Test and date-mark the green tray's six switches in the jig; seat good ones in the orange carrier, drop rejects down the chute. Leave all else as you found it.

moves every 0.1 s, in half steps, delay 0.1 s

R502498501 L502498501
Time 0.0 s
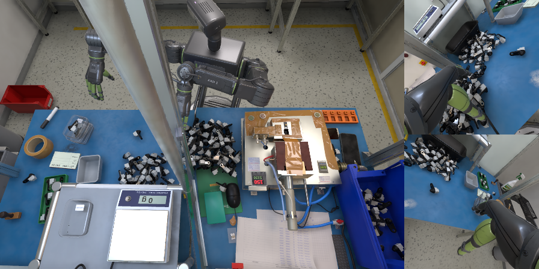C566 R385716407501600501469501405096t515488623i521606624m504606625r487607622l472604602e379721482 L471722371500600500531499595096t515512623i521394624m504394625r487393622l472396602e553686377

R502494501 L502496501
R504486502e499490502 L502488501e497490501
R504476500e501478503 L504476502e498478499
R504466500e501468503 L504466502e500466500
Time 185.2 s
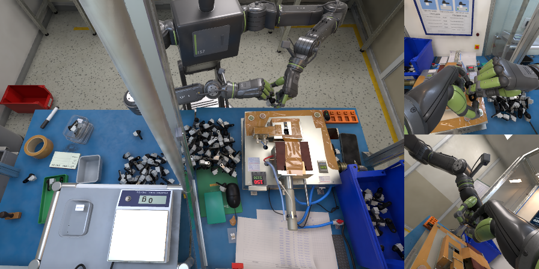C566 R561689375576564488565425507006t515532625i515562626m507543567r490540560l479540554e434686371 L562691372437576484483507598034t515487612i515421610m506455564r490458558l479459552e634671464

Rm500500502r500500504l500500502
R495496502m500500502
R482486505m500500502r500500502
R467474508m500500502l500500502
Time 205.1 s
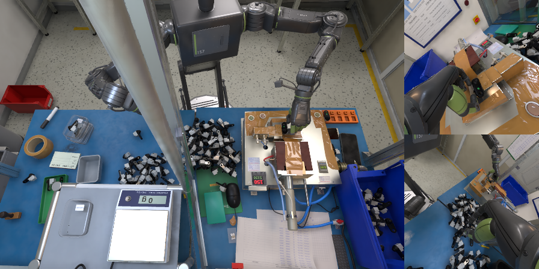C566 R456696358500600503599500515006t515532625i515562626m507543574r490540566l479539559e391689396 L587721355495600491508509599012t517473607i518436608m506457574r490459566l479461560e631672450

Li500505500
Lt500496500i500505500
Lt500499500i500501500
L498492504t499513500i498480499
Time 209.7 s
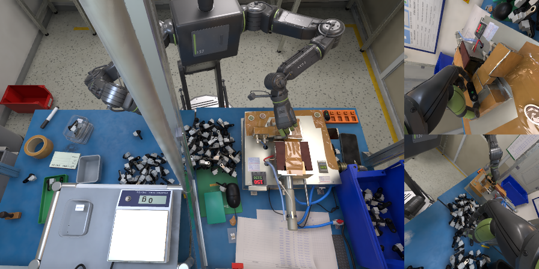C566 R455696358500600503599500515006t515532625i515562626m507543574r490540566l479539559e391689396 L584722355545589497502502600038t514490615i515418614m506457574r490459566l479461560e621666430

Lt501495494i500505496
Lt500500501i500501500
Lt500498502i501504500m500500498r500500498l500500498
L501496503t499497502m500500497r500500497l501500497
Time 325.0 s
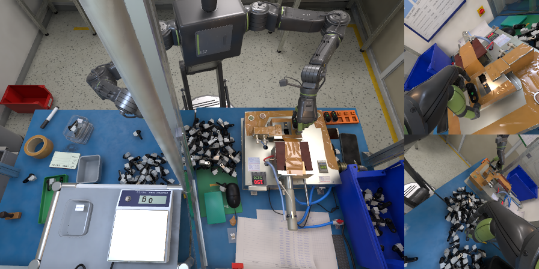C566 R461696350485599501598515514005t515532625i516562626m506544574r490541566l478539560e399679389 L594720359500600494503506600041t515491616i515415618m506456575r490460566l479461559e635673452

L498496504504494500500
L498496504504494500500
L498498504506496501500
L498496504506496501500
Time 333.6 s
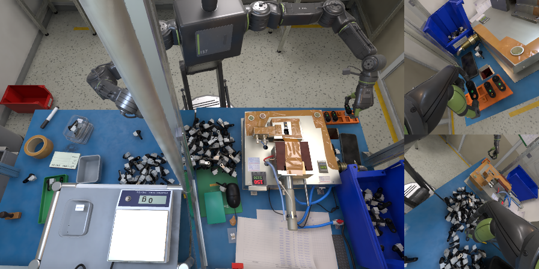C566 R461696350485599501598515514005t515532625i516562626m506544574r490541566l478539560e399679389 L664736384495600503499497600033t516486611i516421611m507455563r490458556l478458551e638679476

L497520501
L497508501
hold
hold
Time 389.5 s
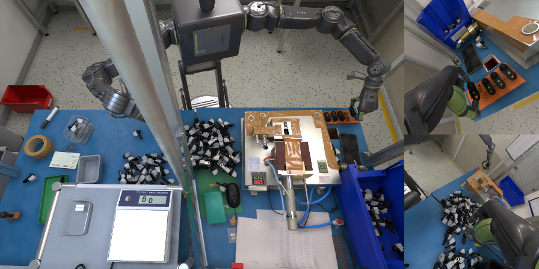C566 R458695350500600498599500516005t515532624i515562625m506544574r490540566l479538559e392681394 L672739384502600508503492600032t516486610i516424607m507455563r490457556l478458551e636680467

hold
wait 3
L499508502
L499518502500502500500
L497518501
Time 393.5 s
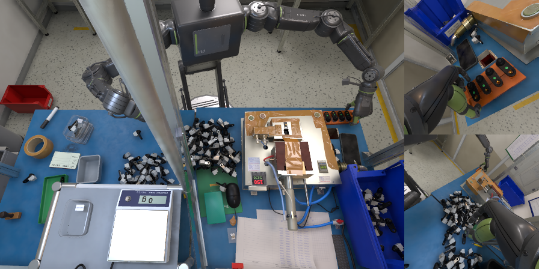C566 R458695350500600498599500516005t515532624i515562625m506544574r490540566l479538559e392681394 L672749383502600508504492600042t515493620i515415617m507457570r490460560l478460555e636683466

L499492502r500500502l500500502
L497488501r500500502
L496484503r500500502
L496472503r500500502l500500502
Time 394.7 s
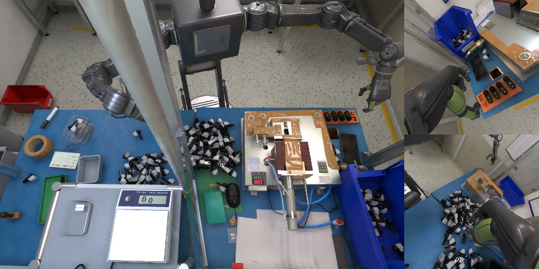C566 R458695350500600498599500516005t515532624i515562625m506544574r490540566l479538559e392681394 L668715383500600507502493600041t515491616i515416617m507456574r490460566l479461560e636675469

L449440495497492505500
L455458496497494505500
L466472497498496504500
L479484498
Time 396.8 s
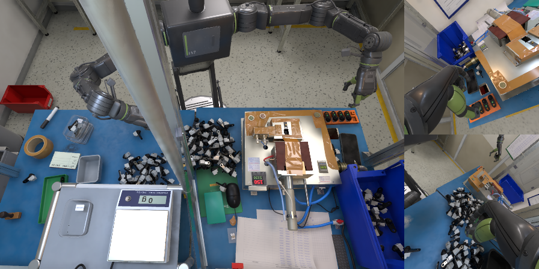C566 R440696348500600498599500516005t515532624i515562625m506544574r490540566l479538559e371681392 L639702379495600504496495600041t515491616i515415617m507456574r490460566l479461560e616673469

B494441500
B493438500
B493438499
B493439499
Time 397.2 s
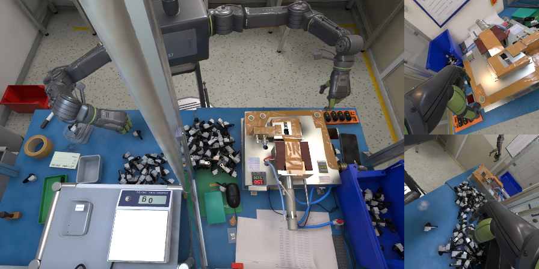C566 R418695345500600498599500516005t515532624i515562625m506544574r490540566l479538559e352681390 L616702377495600504496495600041t515491616i515415617m507456574r490460566l479461560e596673467

B493443500
B494446500
B495452500
B495460500
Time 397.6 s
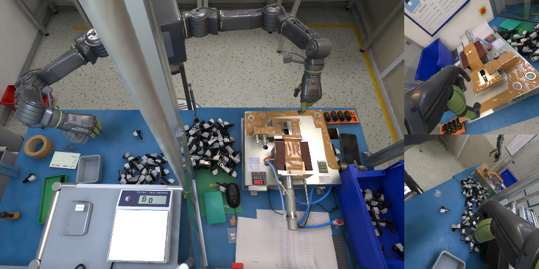C566 R389695342500600498599500516005t515532624i515562625m506544574r490540566l479538559e321681386 L587702373496600504497495600041t515491616i515415617m507456574r490460566l479461560e565673463

B496469500
B497478499
B499488500
B502494500
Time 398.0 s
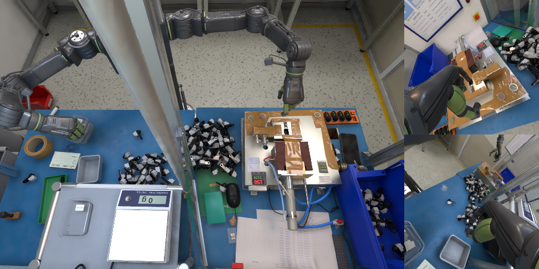C566 R376696340501600498599500516005t515532624i515562625m506544574r490540566l479538559e311681385 L575702371496600505497495600041t515491616i515415617m507456574r490460566l479461560e556673462

B511490500
B522479500
B531471500
B532469500
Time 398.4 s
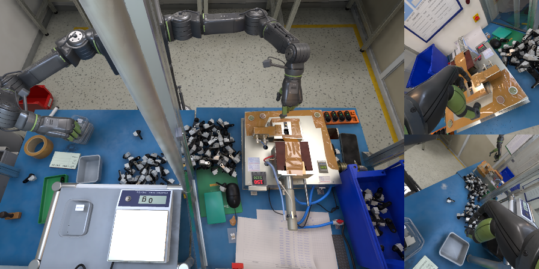C566 R375694337499600497599501516005t515532624i515562625m506544574r490540566l479538559e307681379 L574703368495600504497496600041t515491616i515416617m507456574r490460566l479461560e551673456

B527474500
B515484500
hold
hold
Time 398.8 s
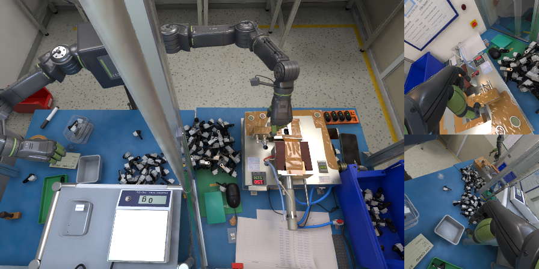C566 R363697318501600499599499516005t515532624i515562625m506544574r490540566l479538559e299681366 L562702349496600506497494600041t515491616i515415617m507456574r490460566l479461560e543673443

hold
hold
R492508485
hold
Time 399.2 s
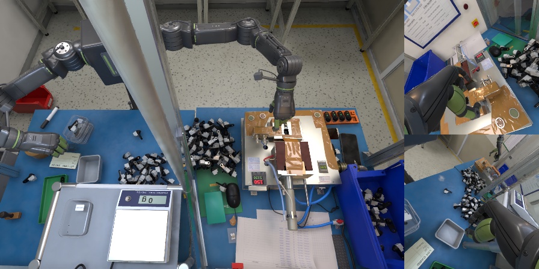C566 R366694324500600497599501516005t515532624i515562625m506544574r490540566l479538559e299681367 L565702355495600504497496600041t515491616i515415617m507456574r490460566l479461560e544673444

hold
hold
hold
hold
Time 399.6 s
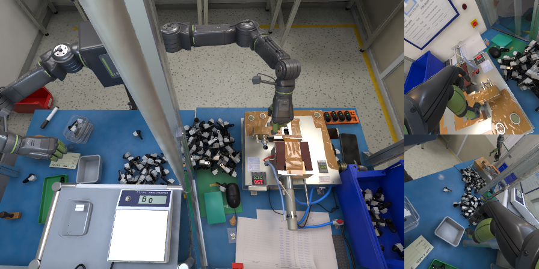C566 R365696321500600498599500516005t515532624i515562625m506544574r490540566l479538559e299681366 L564702352496600505497495600041t515491616i515415617m507456574r490460566l479461560e544673443

R486512491
R468530480
R451544472 L496498498
R442550468500498500500
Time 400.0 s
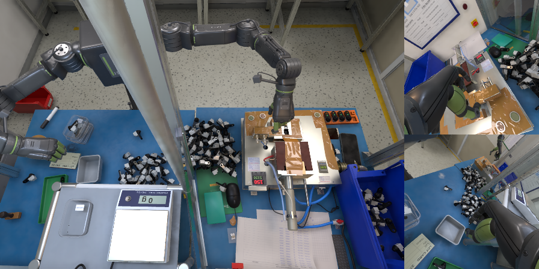C566 R362698320500600498599500516005t515532624i515562625m506544574r490540566l479538559e298682367 L564702353495600504497495600041t515491616i515415617m507456574r490460566l479461560e544673443

R439554466
R438558463
R437562460
R441562460500498500500
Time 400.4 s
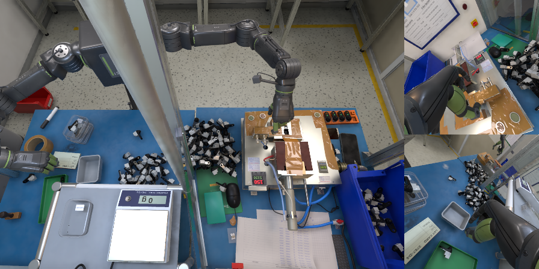C566 R349711312500600498599500517005t515532624i515562625m506544574r490540566l479538559e297685370 L564702353495600504497495600041t515491616i515415617m507456574r490460566l479461560e544673443

R450562460
R460558463
R474552467
R484546472
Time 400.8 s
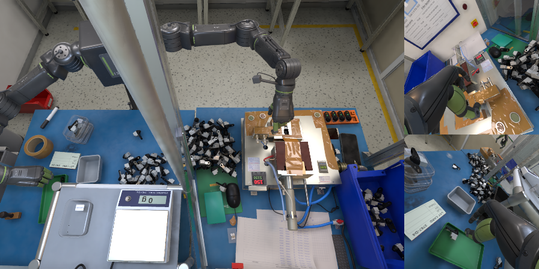C566 R338725303501600498598499518005t515532624i515562625m506544574r490540566l479538559e299689367 L564702353495600504497495600041t515491616i515415617m507456574r490460566l479461560e544673443

R494532479
R498520486
R498510495e506496492
hold
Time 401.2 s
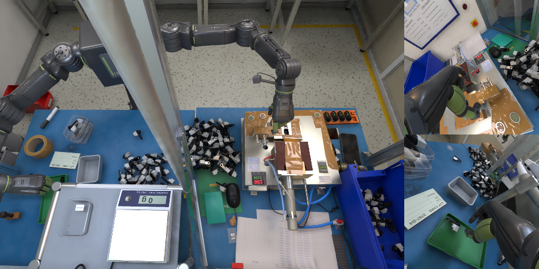C566 R336733298501600498598500518005t515532624i515562625m506544574r490540566l479538559e303692364 L564702353495600504497495600041t515491616i515415617m507456574r490460566l479461560e544673443

hold
hold
hold
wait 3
R499498502
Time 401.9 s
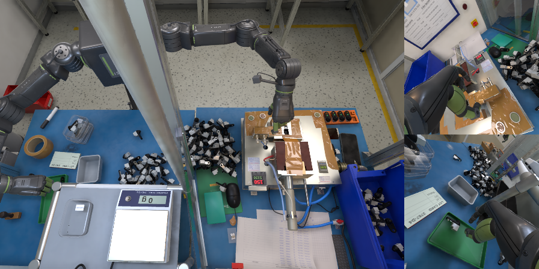C566 R336733298500600498598500518005t515532624i515562625m506544574r490540566l479538559e303691364 L564702353495600504497495600041t515491616i515415617m507456574r490460566l479461560e544673443

hold
R497498501
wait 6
R498512517502500496500
R499526535504500491500
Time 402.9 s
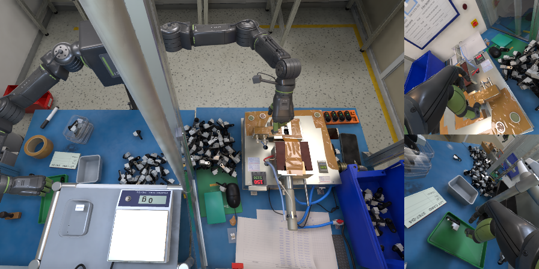C566 R336733298501600498598500518005t515532624i515562625m506544574r490540566l479538559e302691365 L564702353495600504497495600041t515491616i515415617m507456574r490460566l479461560e544673443

R498538546507502490500
R498544546507502490500
R499544530504502491500
R500540513
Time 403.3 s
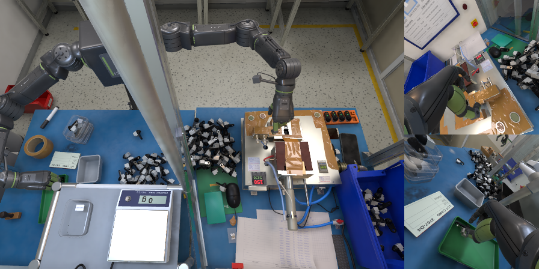C566 R336741306507600502598493517005t515532624i515562625m506544574r490540566l479538559e298694371 L564702353495600504497495600041t515491616i515415617m507456574r490460566l479461560e544673443

R502532505
R501522503
R499510502
R499502502
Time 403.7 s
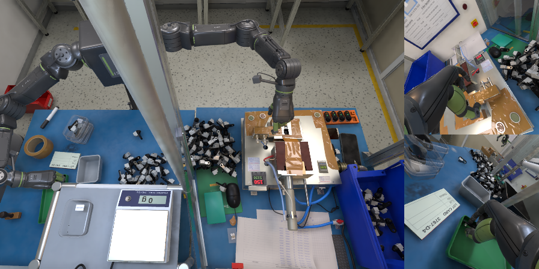C566 R336749308509600503598491516005t515532624i516560625m506544574r490540566l479538559e297697372 L564702353495600504497495600041t515491616i515415617m507456574r490460566l479461560e544673443

Ri500502500
hold
Rt500504500i500497501
Ri500498501
Rt500504500i500497500
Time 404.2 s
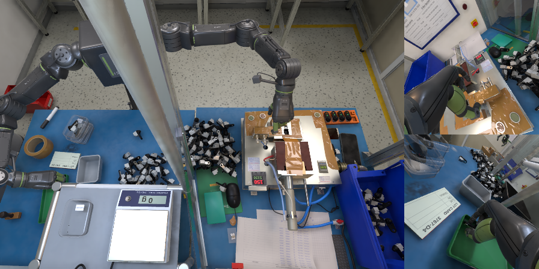C566 R336749308509600503598491516004t515533624i516560625m506544574r490540566l479538559e297697372 L564702353495600504497495600041t515491616i515415617m507456574r490460566l479461560e544673443

Rt500504500i501494500
Rt500504500
Rt500504500
Rt501502499i501495498l500501500
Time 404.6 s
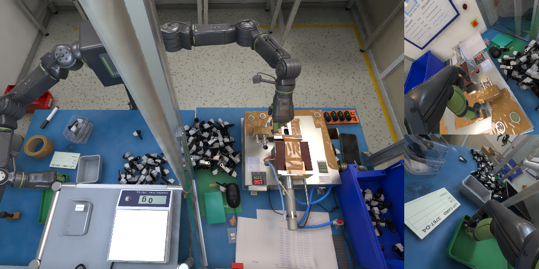C566 R337749308509600503598491516000t515537625i516556627m506544574r490540566l479538559e297697372 L564702353495600504497495600041t515491616i515415617m507456574r490460566l479461560e544673443

Rt501506497i502491496m500500497r500500498l500501498
Rt501507497r500500497l501500497
Rt501509497i501492497m500500497l501501497
R499496502m500500497r500500497l501501498
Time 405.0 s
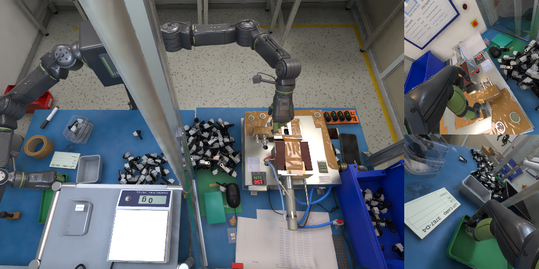C566 R336749308509600503598491516000t515537624i517554625m506544572r490540564l479539558e297697372 L564702353495600504497495600041t515491616i515415617m507456574r490460566l479461560e544673443

R499486502t501508498m500500497r500500497l500501498
R499474502
R499464502m500500497r500500497l500500498
R499456502
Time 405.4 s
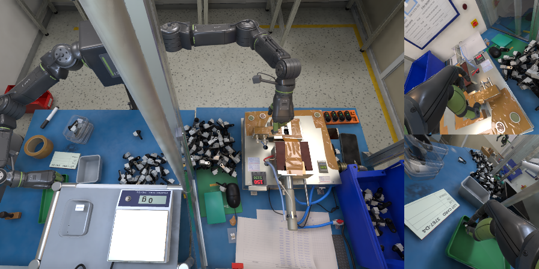C566 R336746308509600503598491516000t515538624i516555626m506544568r490540561l479540555e297695372 L564702353495600504497495600041t515491616i515415617m507456574r490460566l479461560e544673443

R499454502
R497456501m500501498r500501499l500501499
R497464501
R499474502
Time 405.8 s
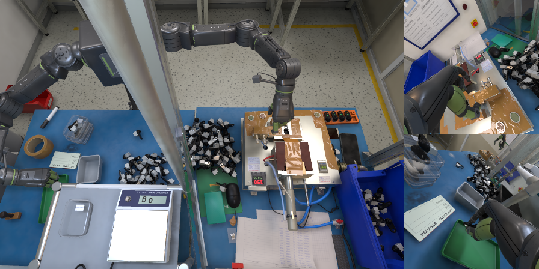C566 R336737308509600503598491516000t515538624i516555626m506544566r490541559l479540553e296693372 L564702353495600504497495600041t515491616i515415617m507456574r490460566l479461560e544673443

Rm500500499r499501499l500500499
R499496502
hold
R499498502
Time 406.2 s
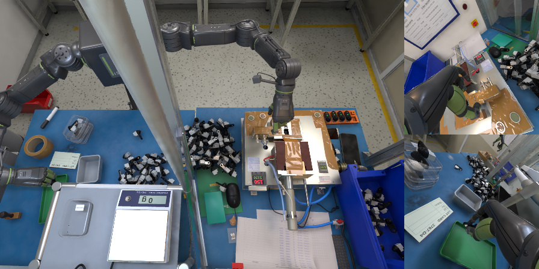C566 R336734308509600503598491516000t515538624i516555626m506545565r490542558l478541552e296693372 L564702353495600504497495600041t515491616i515415617m507456574r490460566l479461560e544673443

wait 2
R502476514501500498500
R507452528500500496500e481476517
R520432536499502493500e477476524
R536420540501502489500e482482523
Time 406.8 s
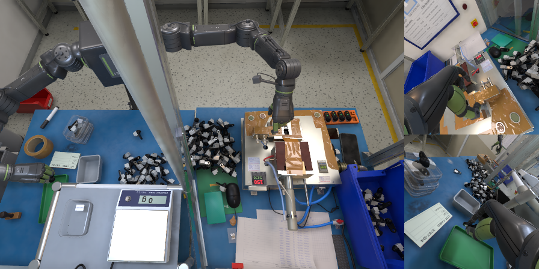C566 R338728311511599503598489516000t515538624i516555626m506545565r490542558l478541552e294690374 L564702353495600505497495600041t515491616i515415617m507456574r490460566l479461560e544673443

R554420535503502486500e490482511
R566426528501504485500e497490501
R579434525502504483500e503496495
R583440525502504481500
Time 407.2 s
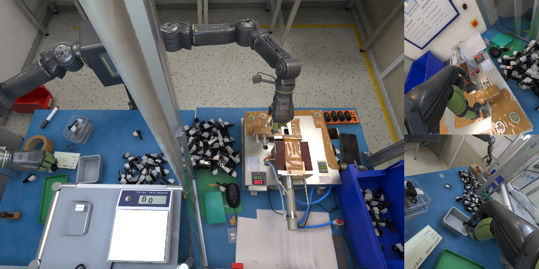C566 R351711318521598503597479513000t515538624i516555626m506545565r490542558l478541552e292687377 L564702353495600504497495600041t515491616i515415617m507456574r490460566l479461560e544673443

R587448527502504481500
R591456529501504480500
R592466529501504480500
R589472528500504482500
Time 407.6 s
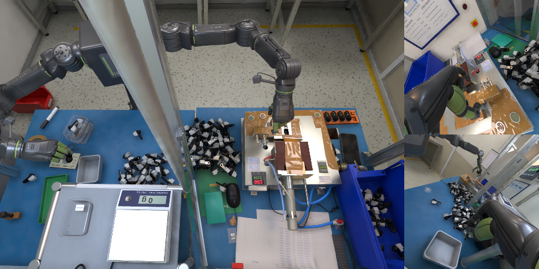C566 R371700323534594503593466510000t515538624i516555626m506545565r490542558l478541552e293687375 L564702353495600504497495600041t515491616i515415617m507456574r490460566l479461560e544673443

R575480523501502485500
R562486519502502487500
R546490516501502489500e506500492
R531494510500502491500e505500494
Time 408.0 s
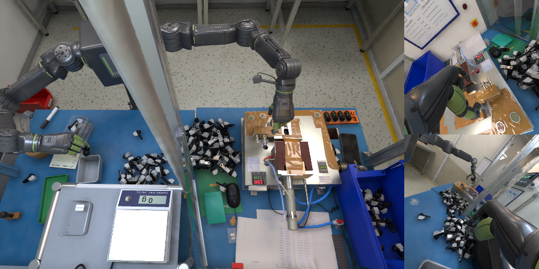C566 R388696327543590503590456508000t515538624i516555626m506545565r490542558l478541552e296689371 L564702353495600504497495600041t515491616i515415617m507456574r490460566l479461560e544673443

R514496507
hold
hold
hold
R497498501
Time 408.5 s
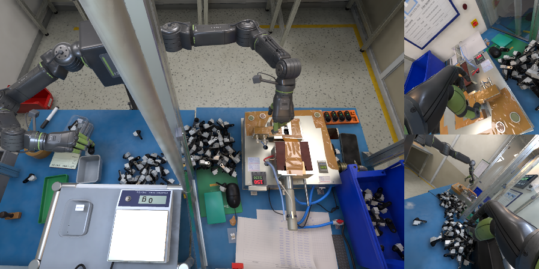C566 R391696328546589503588454507000t515538624i516555626m506545565r490542558l478541552e297689370 L564702353495600504497495600041t515491616i515415617m507456574r490460566l479461560e544673443

Rt502508498i501492498
B495508500
B487521500
B481530499
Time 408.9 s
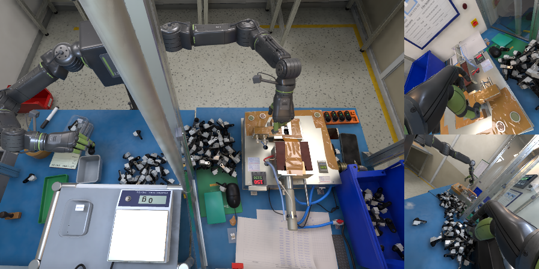C566 R392696329546588503588453507000t515538624i516555626m506545564r490542558l478541552e298689371 L564702353496600505497495600041t515491616i515415617m507456574r490460566l479461560e544673444

B481531500
B486523500
B494511500
B500506500
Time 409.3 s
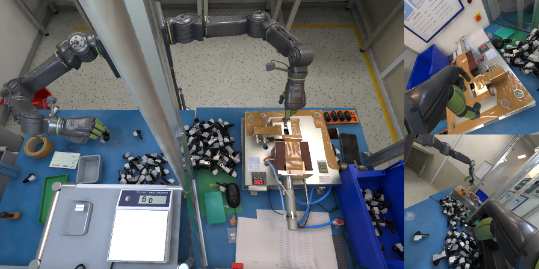C566 R405695342545589502589455508000t515538624i516555626m506545564r490542558l478541552e308689382 L578703367494600504497496600041t515491616i515416617m507456574r490460566l479461560e555673454

B502512500
B501523500
B501533500
B500541500
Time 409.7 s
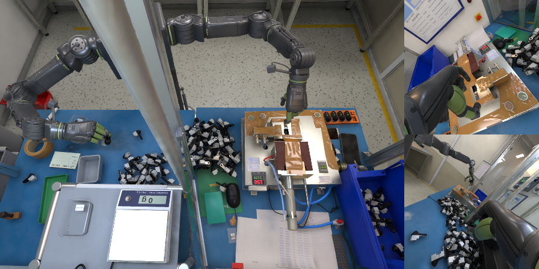C566 R407697339547588503588453507000t515538624i516555626m506545564r490542558l478541552e313689383 L579701363497600505497495600041t515491616i515415617m507456574r490460566l479461560e560673454

B500548500
B500553500
B501557500
B501558500
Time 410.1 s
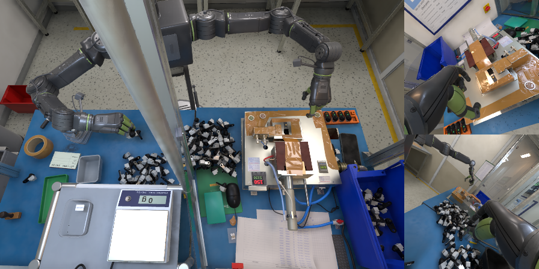C566 R431696346546589503588454507000t515538624i516555626m506545564r490542558l478541552e333689387 L603702370495600504497496600041t515491616i515415617m507456574r490460566l479461560e580673460

B501559500
B501559500
B501557500
B501554500
